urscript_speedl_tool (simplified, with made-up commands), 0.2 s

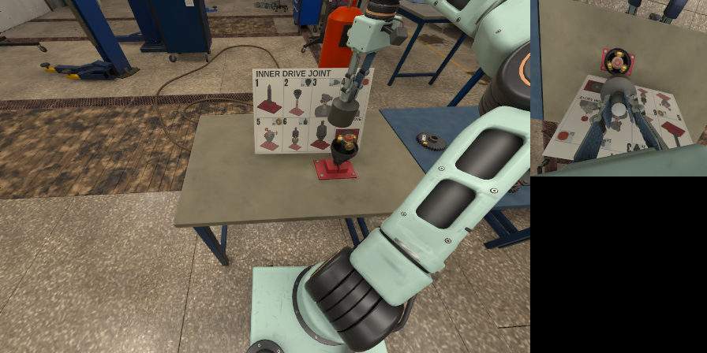R 259 303 552, -1 100 -1, -87 -1 -50, 26. Base. Head 0 53. Camera 589, 0 80 61, 100 0 0

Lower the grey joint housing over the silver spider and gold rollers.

speedl(in_tool([0.060, 0.013, 0.006, 0.00, 0.00, 0.00]), a=5)
rq_move(255)
set_base([0.000, 0.000, 0.00])
set_head([0.00, 0.00])
